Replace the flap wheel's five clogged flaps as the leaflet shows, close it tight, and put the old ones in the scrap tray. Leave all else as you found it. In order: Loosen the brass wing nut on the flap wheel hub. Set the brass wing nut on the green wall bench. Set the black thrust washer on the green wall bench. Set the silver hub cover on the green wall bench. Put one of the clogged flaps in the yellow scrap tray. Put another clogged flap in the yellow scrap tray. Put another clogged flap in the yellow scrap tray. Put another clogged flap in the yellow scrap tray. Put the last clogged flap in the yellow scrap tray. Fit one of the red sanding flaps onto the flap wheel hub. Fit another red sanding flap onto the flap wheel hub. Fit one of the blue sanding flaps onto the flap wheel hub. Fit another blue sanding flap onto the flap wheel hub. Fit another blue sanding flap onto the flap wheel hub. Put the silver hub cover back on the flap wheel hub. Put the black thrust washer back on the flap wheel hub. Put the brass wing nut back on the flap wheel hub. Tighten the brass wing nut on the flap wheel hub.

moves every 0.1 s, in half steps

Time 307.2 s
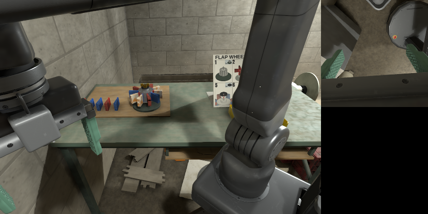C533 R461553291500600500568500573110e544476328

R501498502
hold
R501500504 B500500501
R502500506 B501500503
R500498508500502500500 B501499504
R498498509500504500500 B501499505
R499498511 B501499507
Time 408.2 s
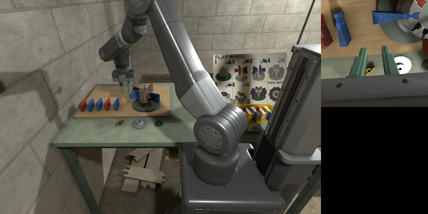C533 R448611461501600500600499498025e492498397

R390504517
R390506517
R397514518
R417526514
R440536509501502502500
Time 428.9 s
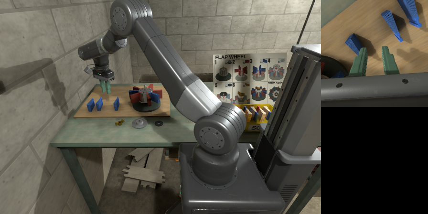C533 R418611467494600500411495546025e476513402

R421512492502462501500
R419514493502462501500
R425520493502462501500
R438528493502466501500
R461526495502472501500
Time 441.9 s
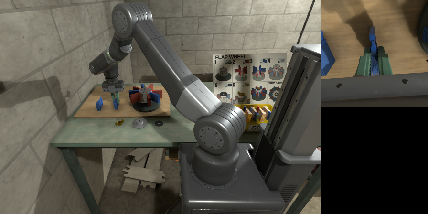C533 R433627467500600500600500498011e478514406

R513416496
R535404492500504500500
R556408486500510500500
R578422481500516500500
R591438477500518500500
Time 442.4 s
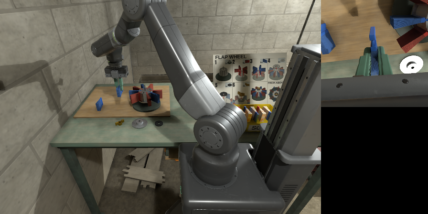C533 R444605464500600500600500491011e490500398

R600454477500520500500
R602468477499522498500
R591486477499522498500
R574500483500520500500
R545510489500514500500
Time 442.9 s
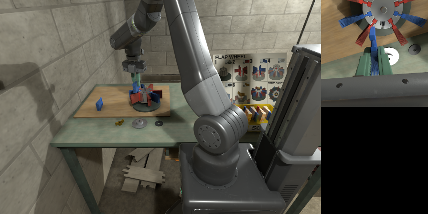C533 R468598459500600500596500472011e506488391

R519514494500510500500
R505512496499506498500
R503506497499504498500
R501500498500502500500
hold
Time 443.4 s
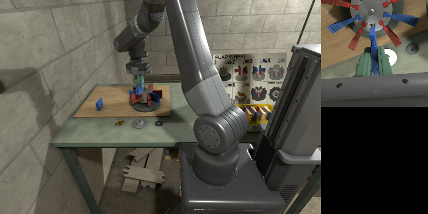C533 R470601459500600500594500467011e506489392

hold
hold
R502514499
R502526499500502500500
R501526498
R501516498
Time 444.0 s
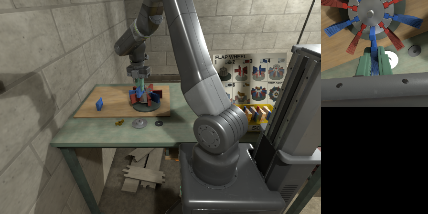C533 R470605459500600500594500466011e505490393

R501512498
R501510498
R501506498
hold
hold
hold
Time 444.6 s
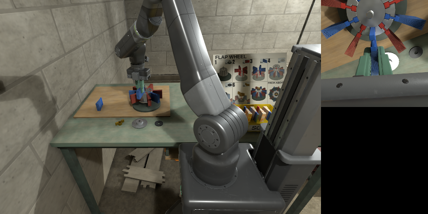C533 R470607459500600500594500466011e504491394

R501510498
R501524498
R502536499
R502540499
R501536498
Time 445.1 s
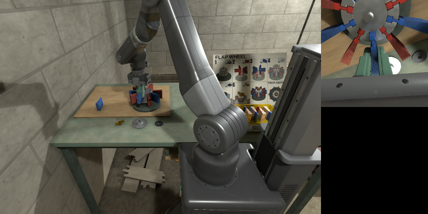C533 R470616459500600500594500466011e501493397

R501524498
R501514498
R502508499500500500514
hold
R502500499
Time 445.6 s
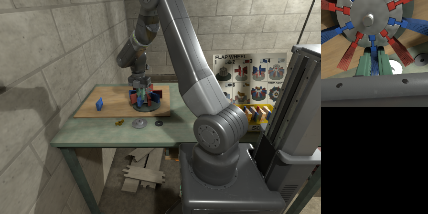C533 R470619459500600500594500466011e500495399

hold
hold
hold
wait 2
R499484498
R499468498
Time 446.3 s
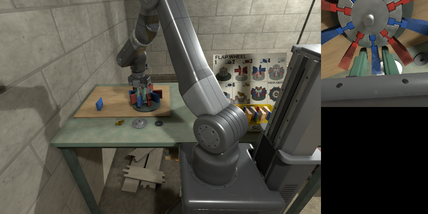C533 R470617459500600500594500466025e500495399

R501444498
R497432497
R473444502500496500500
R445470506500494500500
R417500510500492500500
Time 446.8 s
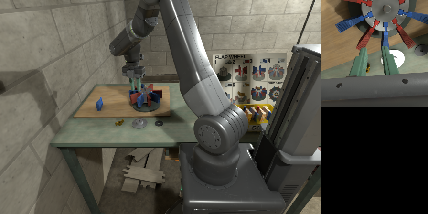C533 R464605459500600500595500468025e501492394

R401520512500488500500
R393530512500486500500
R393530512500484500500
R395528512501484502500
R396528514501484502500
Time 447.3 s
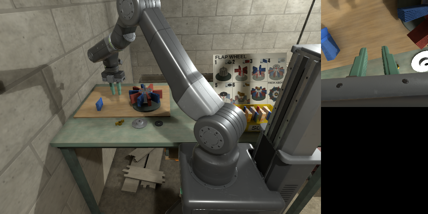C533 R434613464500600500598499482025e484505400

R396528514501484502500
R400528513501484502500
R412524511501486502500
R428520509501488502500
R452512506501490502500
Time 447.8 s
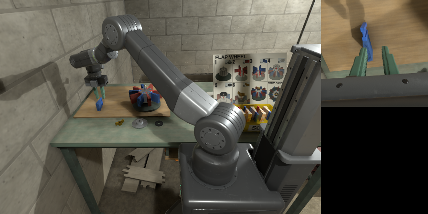C533 R410620467500600500600500495025e469523404

R473506502501492502500
R487500500
hold
R499498498
hold
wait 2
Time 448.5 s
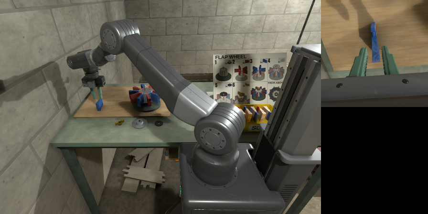C533 R407620467500600500600500497025e466526405

R502514499
R502530499
R501538498
R501534498
R503524497
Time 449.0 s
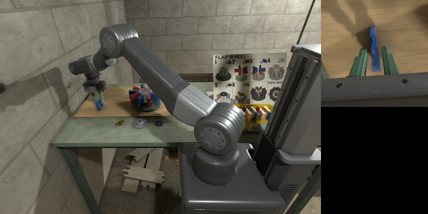C533 R407629467500600500600500497025e465530406

R502514499
R502504499
hold
R503498497502500499475
hold
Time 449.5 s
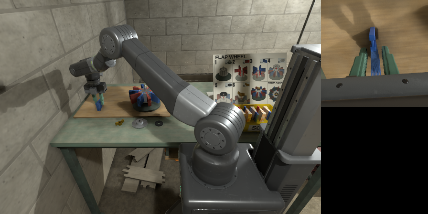C533 R407630467500600500600500497025e464531406

hold
hold
hold
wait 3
R501484498
R502468499
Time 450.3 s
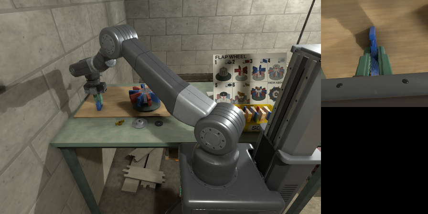C533 R407629467500600501600500497011e464530406

R511442501
R526426503500496500500
R552420506500482500500
R574426510498468499500
R589438513499462498500
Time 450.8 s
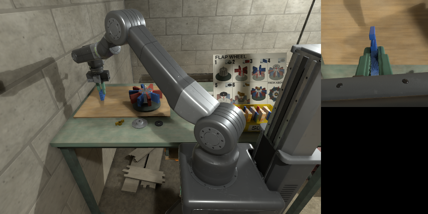C533 R415614469500600501600500506011e473517404

R596452516500462500500
R601460516500460500500
R603464518500460500500
R603466516499460498500
R603466516499460498500
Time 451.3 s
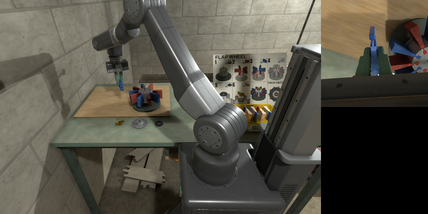C533 R443601474500600500589500545011e490503403

R603466516500460500500
R605468517500462500500
R605468517501462498500
R605472517501460498500
R604484515500460500500
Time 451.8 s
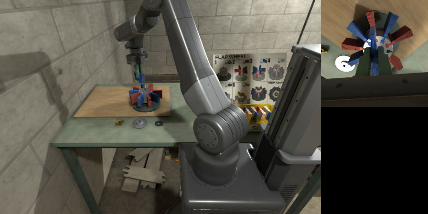C533 R471593479500600500567500574011e505494402

R600500515500460500500
R577522513499460498500
R550538508501460498500
R523538502502460499500
R508526500500458500500
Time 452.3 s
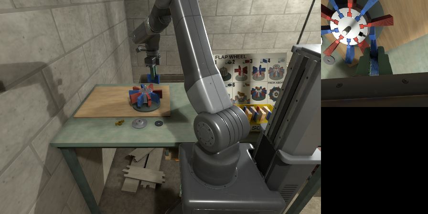C533 R488599482500600500536500593011e511494405

R501512498500448500500
R501504498500436500500
R501498498502422499500
R499498498502414499500
R499498498500420500500
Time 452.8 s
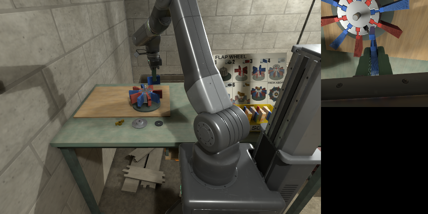C533 R488601482500600500474500596011e511494406

R501498498500432500500
R502498499500458500500
R499498498500484500500
R499498498
hold
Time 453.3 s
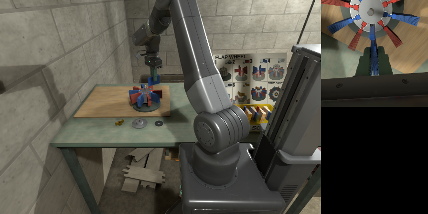C533 R488601482500600500444500583011e511494406

hold
R501512498
R501524498
R502526499
R502516499
R501512498
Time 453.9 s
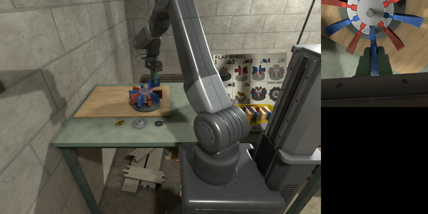C533 R488606482500600500444500583011e510496408

R499510498
R499506498
hold
hold
R501510498
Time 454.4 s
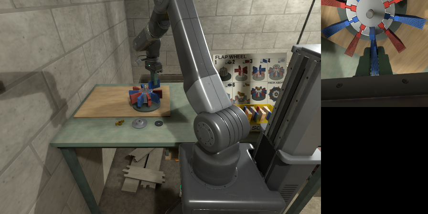C533 R488608482500600500444500583011e510497408

R501524498
R501536498
R500540500
R502536499
R501524498
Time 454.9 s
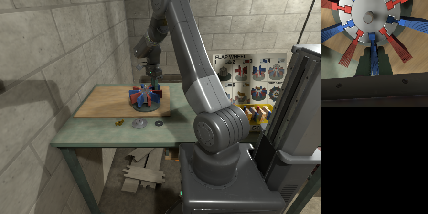C533 R488617482500600500444500583011e508500412

R501514498
R499510498500500500514
hold
hold
R501500498502500499500
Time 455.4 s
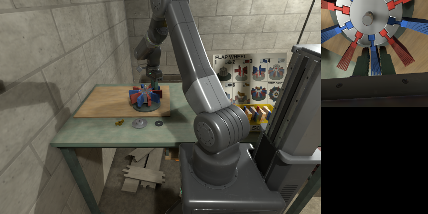C533 R488619482500600500444500583025e507501413

hold
hold
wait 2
R500486500
R500470500
R501444498
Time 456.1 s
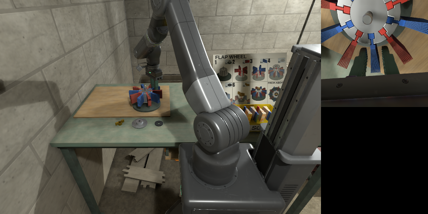C533 R488616482500600500444500583025e508500412

R500426492
R492424471
R482440447500500500525
R473468420
R466492406
